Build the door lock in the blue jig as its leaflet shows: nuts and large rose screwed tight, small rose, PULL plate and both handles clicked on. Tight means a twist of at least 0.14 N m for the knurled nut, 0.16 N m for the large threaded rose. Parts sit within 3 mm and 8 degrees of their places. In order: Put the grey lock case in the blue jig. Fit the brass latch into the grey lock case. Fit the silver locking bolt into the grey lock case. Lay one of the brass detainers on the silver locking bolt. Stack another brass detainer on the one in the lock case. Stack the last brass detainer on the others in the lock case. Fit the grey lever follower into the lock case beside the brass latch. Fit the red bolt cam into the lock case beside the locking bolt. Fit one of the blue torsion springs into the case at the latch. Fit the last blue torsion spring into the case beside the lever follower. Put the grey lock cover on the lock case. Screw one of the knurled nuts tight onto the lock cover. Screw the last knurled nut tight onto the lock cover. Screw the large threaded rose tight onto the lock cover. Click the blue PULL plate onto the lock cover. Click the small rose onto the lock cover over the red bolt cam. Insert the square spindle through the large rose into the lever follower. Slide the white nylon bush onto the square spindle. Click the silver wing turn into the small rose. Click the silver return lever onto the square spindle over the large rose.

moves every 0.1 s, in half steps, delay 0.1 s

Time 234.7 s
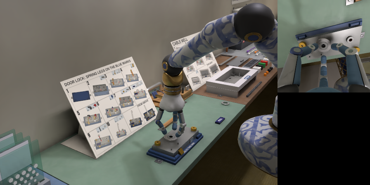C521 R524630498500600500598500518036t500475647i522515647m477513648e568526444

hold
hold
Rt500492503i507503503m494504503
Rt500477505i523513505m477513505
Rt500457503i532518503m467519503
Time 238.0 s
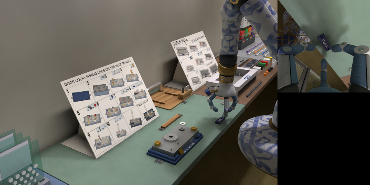C521 R586639549500600500511500599046t500468633i527516632m473515632e579510502

Rt500501498
Rm499501501
Ri501500500
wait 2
R496514497
R495528496499502498500
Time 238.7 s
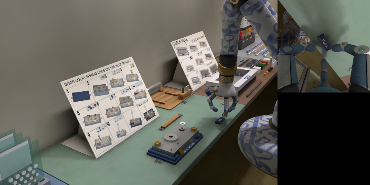C521 R585641549500600500512500599047t500468633i527516633m473516633e578511503

R495532496
R497530499
R500526500
R502524499
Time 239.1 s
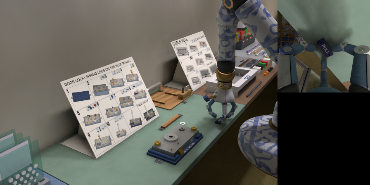C521 R585648548501600500512500599047t500468633i527516633m473516633e575515507

R502514499
hold
R500500500
hold
Rt500502500i498499500m502498500
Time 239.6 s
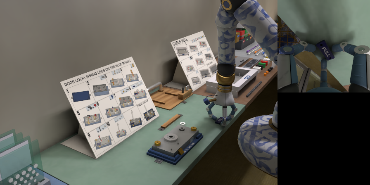C521 R585649548500600500512500599047t500468633i527516633m473516633e575516509

Rt500504500i496498500m504497500
Ri496498500m504497500
Rt500503500i496498500m505498500
Rt500506500i496498500m505498500
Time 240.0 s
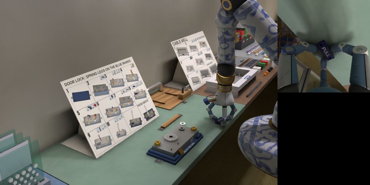C521 R585649548500600500512500599038t500472633i523514632m477513633e575516509

Ri496498500m505498500
Ri496497500m504497500
Rt500503500i500499500m502499500
Rt500503500m500500499
Rt500504500
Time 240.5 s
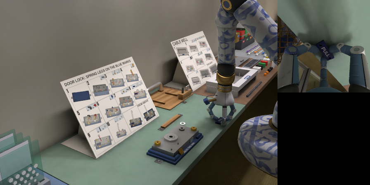C521 R585649548500600500512500599030t500479633i522512633m481511633e575515509

Rt500504500
Rt500504499i499500499
Rt500500498i497498498m502499499
Rt500501498i494496497m505497498
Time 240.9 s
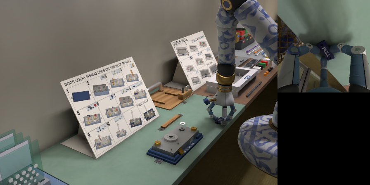C521 R585649548500600500512500599029t500481633i522513633m481511632e575515509

hold
Rt500502499m504499499
Rm503500499
hold
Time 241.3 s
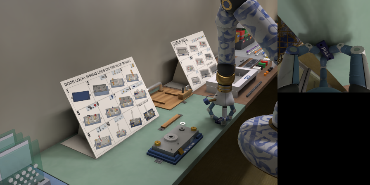C521 R585649548500600500512500599027t500480632i521512632m482509632e575516509

hold
R497470499
R491442496
R470430482
R444434469
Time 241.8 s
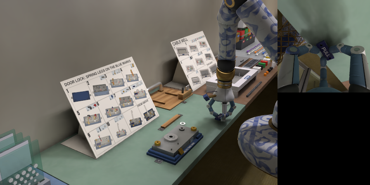C521 R584641547500600500512500599027t500480632i521512632m482509632e578510500

R419454451
R404476436i496496498e483496418
R402486423500498500500e484502420
R411488414
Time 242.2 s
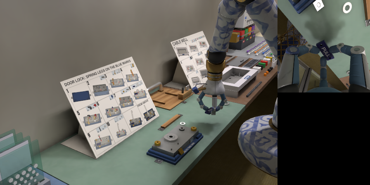C521 R566632536501600500512500599027t500480632i521512632m482509632e576508481

R421488404
R425488399
R429490397
R431490397498498501500e509508432
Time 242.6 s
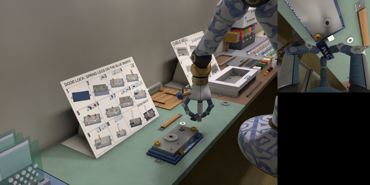C521 R549630515501600501512499599027t500480632i521512632m483509631e578508465

R429488397
R429490397
R435502405
R445518418
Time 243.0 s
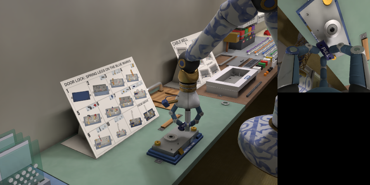C521 R534628493501600501511499599027t500480632i521511632m483509631e579511452

R466536450
R485546481
R496532497
hold
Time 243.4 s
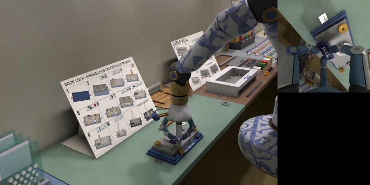C521 R528635483501600501511499599027t500480632i521511632m483509631e575516448

hold
R501498502498500501500
hold
hold
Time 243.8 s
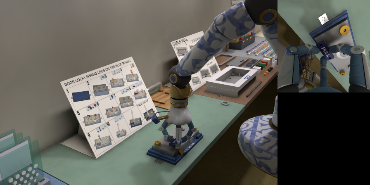C521 R528636483500600500511500599027t500480632i521511632m483509631e575516449

R498502501500498500500
R496504500500496500500
R496506500
R498506501
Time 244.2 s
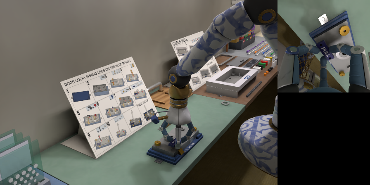C521 R528637483500600500509500600027t500480632i521511632m483509631e574517449

R501506502e496508493
R501508502e496508493
R502512499e492508498
R500516500e491508500
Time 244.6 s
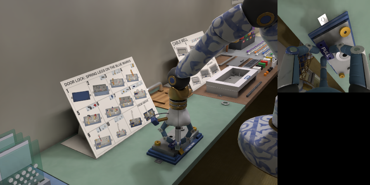C521 R528639483500600500509500600027t500480632i521511632m483509631e573518448

R500512500e494506501
Re498502501
Ri496496498m502502499
hold
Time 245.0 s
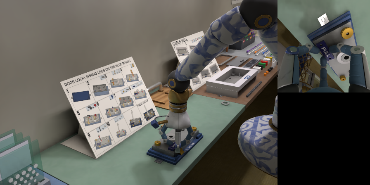C521 R528640483500600500509500600027t500480632i522512633m483509631e572519448

Ri497497498m502501499
Rt500501500i499499500m501500500
Rt500499500i500501500m499500500
Rt500498500i501501500
Rt500497500i501501500m498501500
Rt500497500i502501500m497502500
Ri502501500
Rt500498500
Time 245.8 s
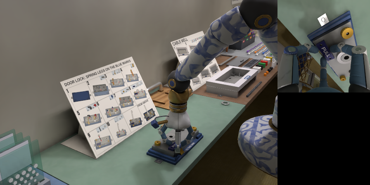C521 R528640483500600500509500600034t500476632i524513633m480511631e572519448

Rt500498500i499500500m498502501
hold
R500498500
R500486500m499501501
R500476500i499500500
R500482500
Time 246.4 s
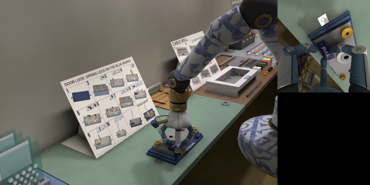C521 R528638483500600500509500600036t500474632i523513632m478513632e573518448

hold
R500500500
hold
Rt500503500i498499500m502499500
R498500501t500508500i493496500m507496500
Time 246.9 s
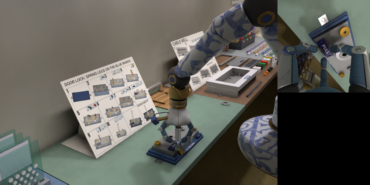C521 R528637483500600500509500600035t500474632i522513632m478513632e574517448

Rt500506500i494497500m506497500
R498500501t500501499i497498498m503498498
R498500501t500499500i499499500m501499500
R496500502t500502501i496498501m504498501
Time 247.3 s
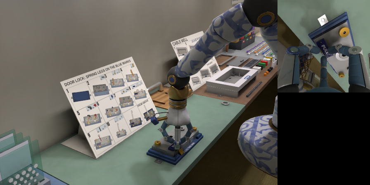C521 R527637484500600500509500600024t500480632i517510632m483509631e573518448

Rt500503501i497498501m503498501
R498500501t500504500i496498500m504498500
R498502501501500502500t500500499i499499499m501499499
R498508501t500502499i496498498m504498498
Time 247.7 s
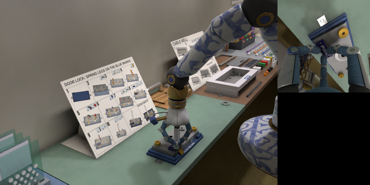C521 R527637484500600500509500600016t500483632i513508632m487507632e573518448

R501516502t500502500i499499500m501500500
R501518502t500501500i499499500m501500500
R501520502t500502500i497498499m503498499
R501522502
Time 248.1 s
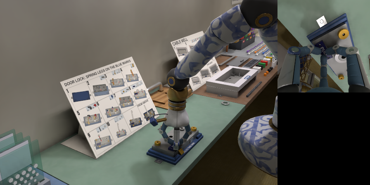C521 R527639484499600500509500600012t500485631i512507631m489506631e572519449

hold
hold
R501520502
R501524502
R501524502
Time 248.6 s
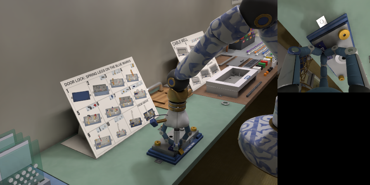C521 R526639484499600500509500600007t500486628i509505628m492505628e571519449

hold
hold
R501508502t500499503i501500502m499501502
R501494502t500497503i504502503m496503503
R501480502t500494504i507504504m492505504
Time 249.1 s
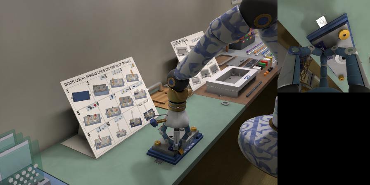C521 R526638484500600500509500600011t500485631i511506630m490506630e572518449

R502470499i508505503m492505503
R502478499
hold
Rt500499500
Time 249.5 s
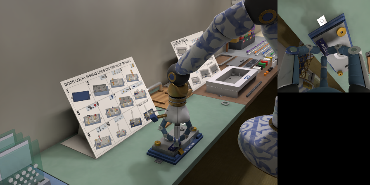C521 R527635484500600500509500600023t500481633i517510633m483510632e575516449

hold
R501496502t500498500i502501500m498501500
R506480511t500492500i506504500m493504500
R518466525t500488500i510506500m490506500
R539476556
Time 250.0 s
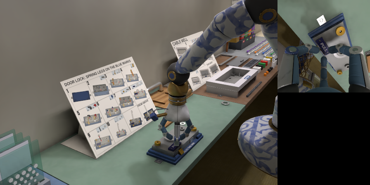C521 R528632486500600500509500600033t500475633i521512633m479512633e577514451

R556494583e502482542
R564504597i502501500m498501500e495486550
R567506600
R570506601
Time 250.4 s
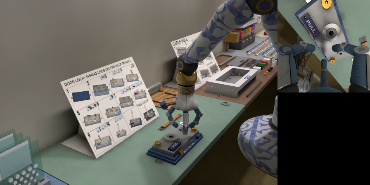C521 R540631503499600500509500600048t500468633i528516633m473516633e577510462

R569504599
R567504600
R568506597
R570506601
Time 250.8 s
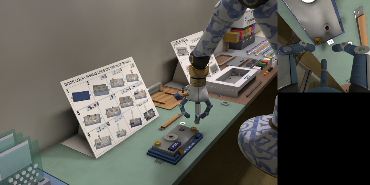C521 R554632525499600499509501600048t500468633i528516633m473516633e576508478

R567506600e489512567
R567506600
R568506597502502499500
R569504599
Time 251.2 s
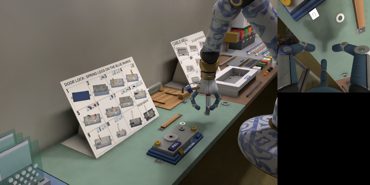C521 R570633550499600499509501600048t500468633i528516633m473516633e574511495

R570504601
R568506597
R568506597
R569506599502500499500e509536577
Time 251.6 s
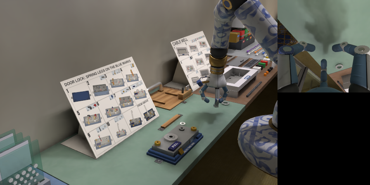C521 R583634569499600499510501600048t500468633i528516633m473516633e577516513

R567506598
R565504595502500499500
R561506588
R547516566
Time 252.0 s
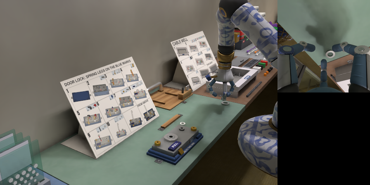C521 R599636592500600499510501600048t500468633i528516633m473516633e581525530

R527522538
R511516517
hold
hold
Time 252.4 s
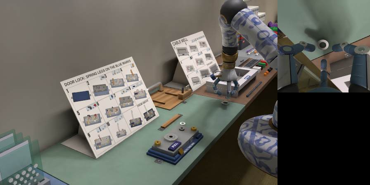C521 R603639598500600500510500600048t500468633i528516633m473516633e583529535

hold
hold
R498514496
R498528492
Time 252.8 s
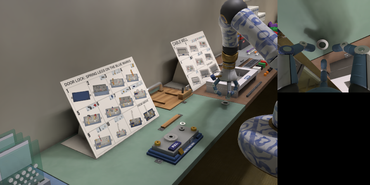C521 R603639598500600500510500600048t500468633i528516633m473516633e583529535

R499534494
R498530496
R500528500
R500524500e491520509
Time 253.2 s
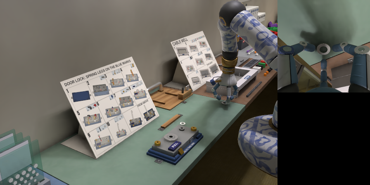C521 R602647597500600500510500600048t500468633i528516633m473516633e582533537

R500514500e493512504
hold
hold
Rt500503500i498498500m502498500
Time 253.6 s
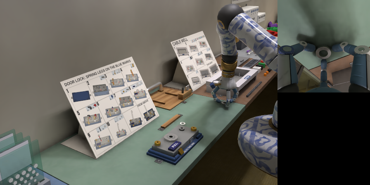C521 R602649597500600500510500600048t500468633i527516633m473516633e581534538

Rt500505500i496497500m504497500
Ri496497500m504497500
Ri495498500m504498500
Rt500506500i495498500m504498500
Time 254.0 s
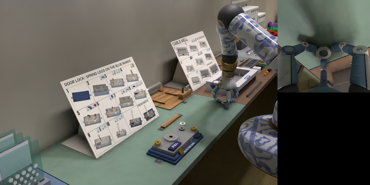C521 R602649597500600500510500600039t500472633i524513633m476513633e581534538

Ri495498500m504498500
Rt500500499i499499500m501500500
Rt500500498i497497497m504498497
Rt500502498i495497497m505497497
